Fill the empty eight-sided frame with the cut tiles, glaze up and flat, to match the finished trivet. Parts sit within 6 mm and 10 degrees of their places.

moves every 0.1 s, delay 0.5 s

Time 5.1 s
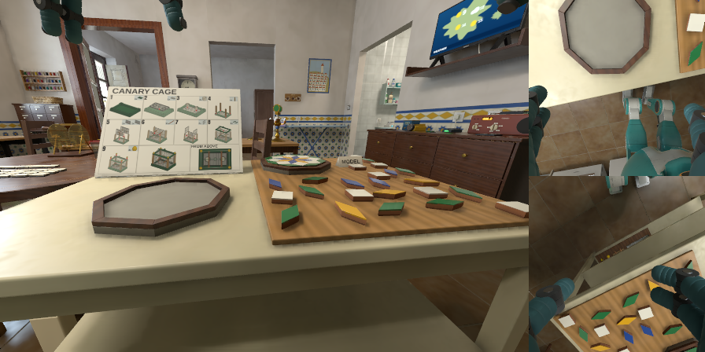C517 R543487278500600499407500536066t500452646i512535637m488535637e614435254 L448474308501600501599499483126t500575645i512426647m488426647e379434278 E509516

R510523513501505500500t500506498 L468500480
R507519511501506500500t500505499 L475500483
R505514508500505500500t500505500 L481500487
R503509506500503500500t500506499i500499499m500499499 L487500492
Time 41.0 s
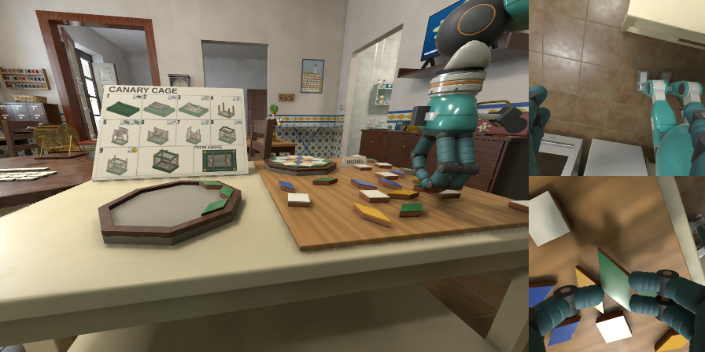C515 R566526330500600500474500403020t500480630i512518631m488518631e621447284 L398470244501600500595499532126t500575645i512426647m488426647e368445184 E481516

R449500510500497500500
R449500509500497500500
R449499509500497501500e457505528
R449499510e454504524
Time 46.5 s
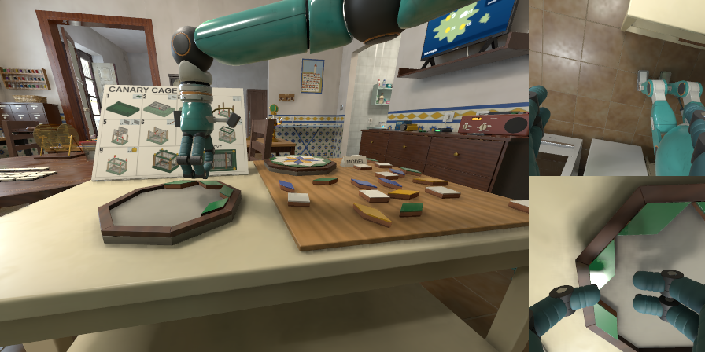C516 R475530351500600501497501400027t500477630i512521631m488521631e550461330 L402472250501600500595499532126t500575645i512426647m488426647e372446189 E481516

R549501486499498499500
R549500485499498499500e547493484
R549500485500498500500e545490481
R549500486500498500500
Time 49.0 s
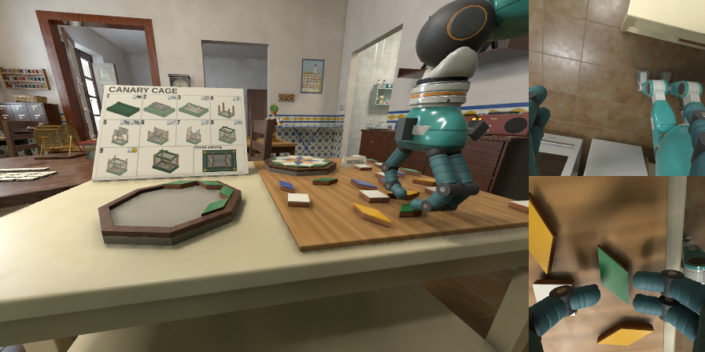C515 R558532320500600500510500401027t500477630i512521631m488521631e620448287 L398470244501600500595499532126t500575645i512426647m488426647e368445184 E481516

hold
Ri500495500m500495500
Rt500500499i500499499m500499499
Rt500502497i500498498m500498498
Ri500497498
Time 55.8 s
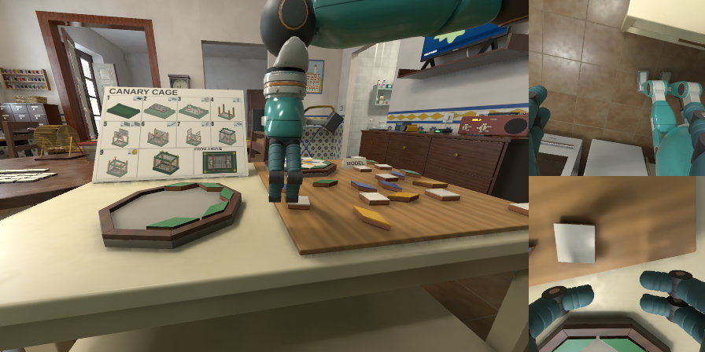C515 R511530323500600499499499400039t500472630i512527631m488528631e584457319 L398472244501600500595499532126t500575645i512426647m488426647e368446184 E481516

R544501514500499499500e527495476
R538502512500499499500e520495480
R531503509500499500500
R522503507
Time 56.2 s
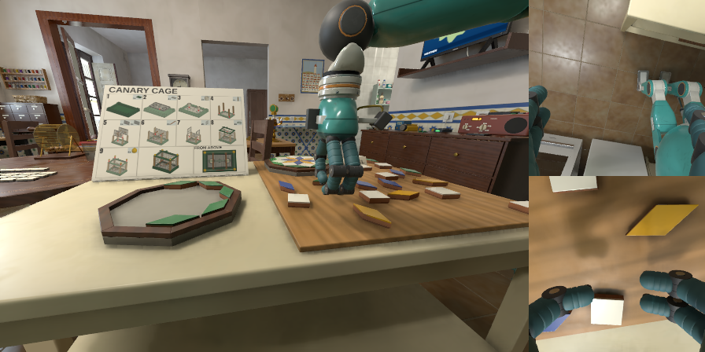C515 R532528330499600500501500400039t500472630i512527631m488528631e602453308 L398470244501600500595499532126t500575645i512426647m488426647e368445184 E481516

R515505505
R508504503500499499500
R503501501
hold
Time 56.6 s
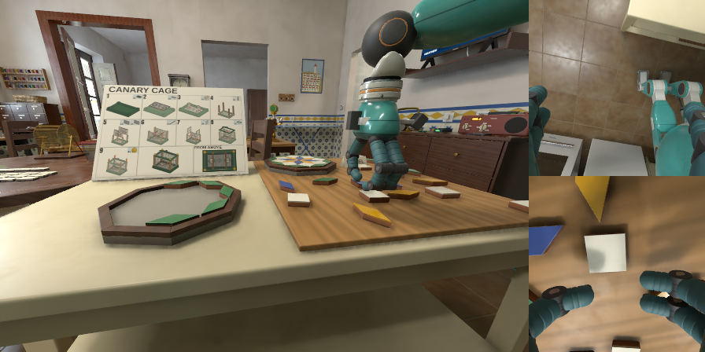C515 R549528334500600500503500400039t500472630i512527631m488528631e612451299 L398470244501600500595499532126t500575645i512426647m488426647e368445184 E481516

hold
R499505500
R498510500500501500500
R499511499
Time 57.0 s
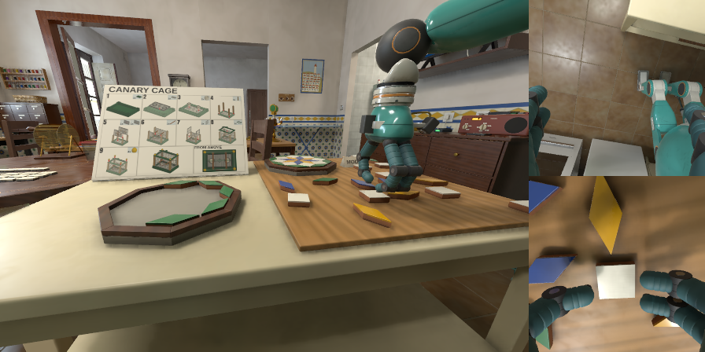C515 R553530336500600500504500400039t500472630i512527631m488528631e613451297 L398470244501600500595499532126t500575645i512426647m488426647e368445184 E481516

R499508500
R499504500
R500502500
hold
Rt500507500i500496500m500496500
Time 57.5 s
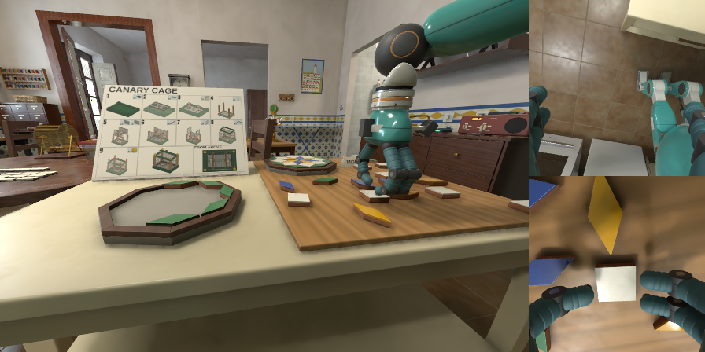C515 R553532336500600500503500400039t500472630i512527631m488528631e613451298 L398470244501600500595499532126t500575645i512426647m488426647e368445184 E481516

Ri500495500m500495500
Ri500495500m500495500
Rt500499499i500499499m500500499
Rt500501498i500498499m500498499
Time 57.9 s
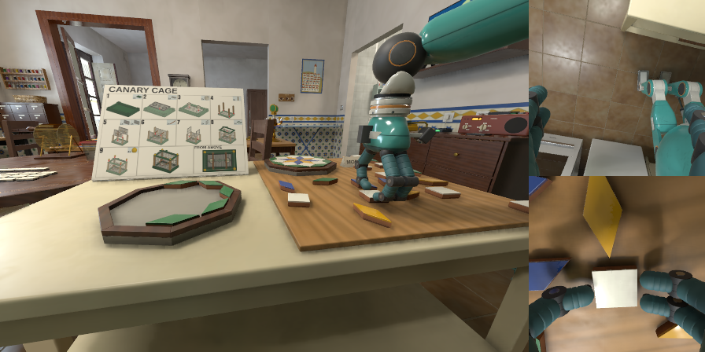C515 R552534336500600500503500400039t500472630i512527631m488528631e613452298 L398470244501600500595499532126t500575645i512426647m488426647e368445184 E481516

Rt500502498
R500499500t500503499i500498499
R500493500m500498499
R498487500i500497499
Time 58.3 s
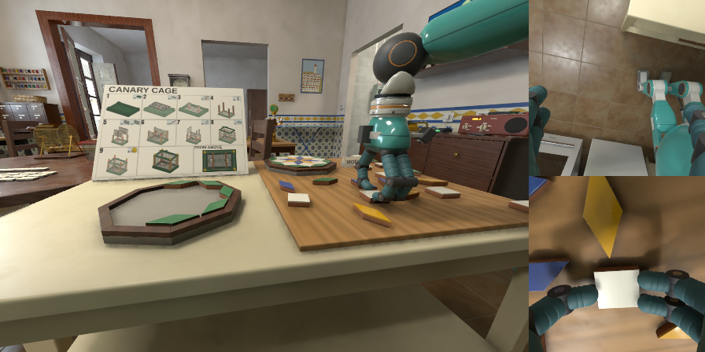C515 R553534336500600500503500400033t500475630i512525631m488525631e613452298 L398470244501600500595499532126t500575645i512426647m488426647e368445184 E481516

R489484498t500503499m500497499
R478485495t500504498
R466489493500501500500t500505498i500496499m500496499
R458493491
R452497489500501500500e469503527
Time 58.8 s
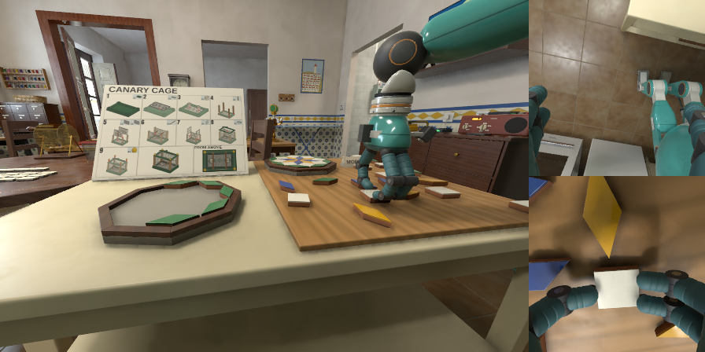C515 R553533335500600499503499400032t500475629i512524630m488525630e613452298 L398470244501600500595499532126t500575645i512426647m488426647e368445184 E481516

R448499488500501500500e462503529
R446500488500502500500e458506529
R446500489e456506526
R447500489500501501500e455503522
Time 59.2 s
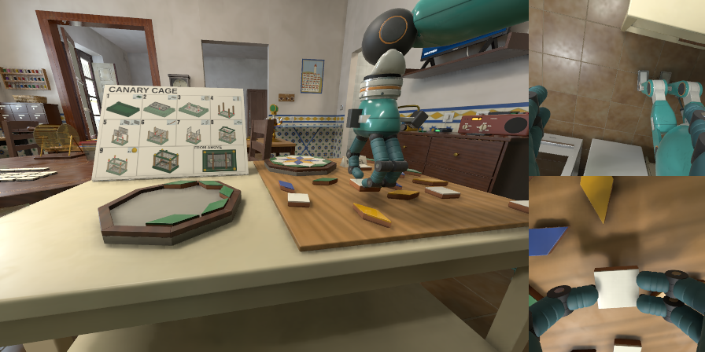C515 R541527333500600500502500400032t500475629i512524631m488524630e606452305 L398470244501600500595499532126t500575645i512426647m488426647e368445185 E481516

R447500488500501501500
R447500488
R447500489500501500500
R449500489500502500500
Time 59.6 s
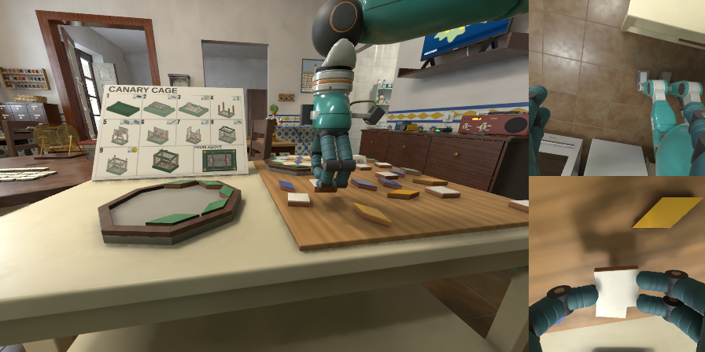C516 R523528333501600500500500400032t500475629i512524631m488524630e593456322 L402472250501600500595499532126t500575645i512426647m488426647e372447190 E481516

R452500489
R459502491500501501500e458500501
R467503493500501501500e466500499
R476504495
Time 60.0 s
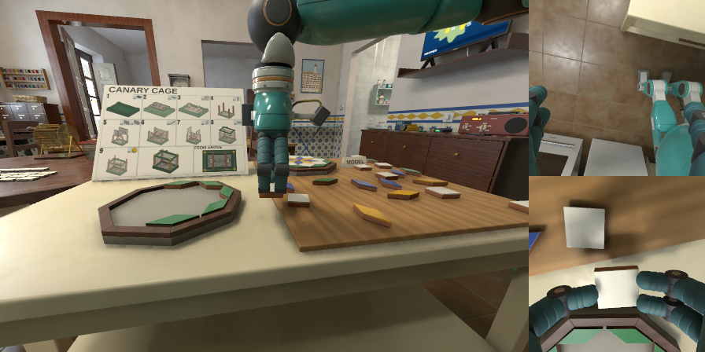C515 R496527324500600500499500400032t500475629i512524631m488524630e567457324 L398470244501600500595499532126t500575645i512426647m488426647e368445184 E481516

R484506497500501500500
R492504499
hold
hold
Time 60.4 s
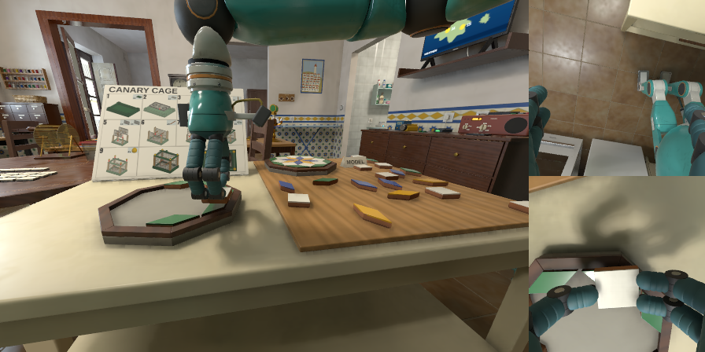C515 R477527320500600500496500400032t500475629i512524631m488524630e548457325 L398470244501600500595499532126t500575645i512426647m488426647e368445184 E481516

R500502501
R499504502
R499507502
R500508501
